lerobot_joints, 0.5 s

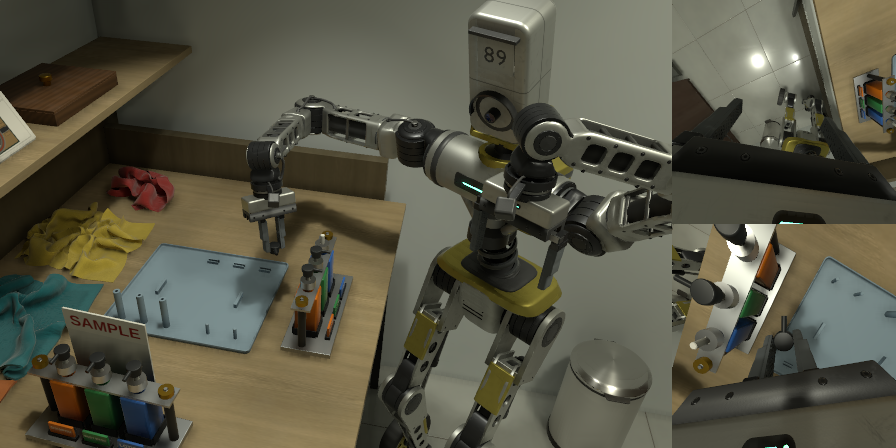R joints 75 79 -72 112 -82 84 -44, 389 -325 172, 6 23 -97, 97 -23 1, 25. L joints 155 43 -122 94 -46 104 -137, 370 236 443, 0 0 -100, 0 -100 0, 110. Torso joints 431. Base. Camera 1060 587 977, -57 -61 -55, -74 67 4
{"right_j1.pos": 75.3, "right_j2.pos": 79.2, "right_j3.pos": -71.7, "right_j4.pos": 112.3, "right_j5.pos": -81.8, "right_j6.pos": 84.3, "right_j7.pos": -44.1, "right_grip.pos": 23, "left_j1.pos": 154.6, "left_j2.pos": 43.1, "left_j3.pos": -122.4, "left_j4.pos": 93.6, "left_j5.pos": -45.7, "left_j6.pos": 104.3, "left_j7.pos": -137.1, "left_grip.pos": 100, "t1.pos": 431.0, "forward.pos": 0.0, "left.pos": 0.0, "turn_left.pos": 0.0}

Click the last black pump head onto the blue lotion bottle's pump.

{"right_j1.pos": 79.5, "right_j2.pos": 80.0, "right_j3.pos": -68.6, "right_j4.pos": 125.9, "right_j5.pos": -70.9, "right_j6.pos": 98.4, "right_j7.pos": -82.7, "right_grip.pos": 15, "left_j1.pos": 154.5, "left_j2.pos": 43.2, "left_j3.pos": -122.5, "left_j4.pos": 93.9, "left_j5.pos": -45.8, "left_j6.pos": 104.1, "left_j7.pos": -137.0, "left_grip.pos": 100, "t1.pos": 432.7, "forward.pos": 0.0, "left.pos": 0.0, "turn_left.pos": 0.0}
